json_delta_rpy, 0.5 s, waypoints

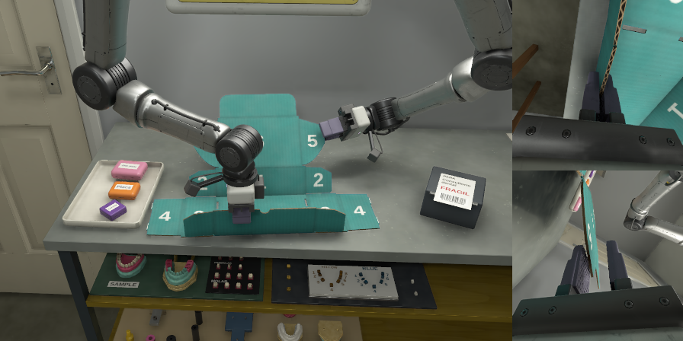R 249 -136 122, -34 93 -13, -64 -13 75, 24. L -10 52 55, 1 0 -100, 99 10 1, 3. Base. Camera -780 -22 704, 82 5 -57, 5 -100 0

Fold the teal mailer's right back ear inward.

{"right": {"position": {"x": 13.1, "y": -22.8, "z": -0.5}, "rotation": {"roll": -2.9, "pitch": 3.4, "yaw": -2.5}}, "left": {"position": {"x": 0.9, "y": 0.6, "z": -4.0}, "rotation": {"roll": -0.2, "pitch": -0.3, "yaw": 0.3}, "grip": 0.00}, "base": {"forward": 0.0, "left": 0.1, "turn_left": 0.0}}
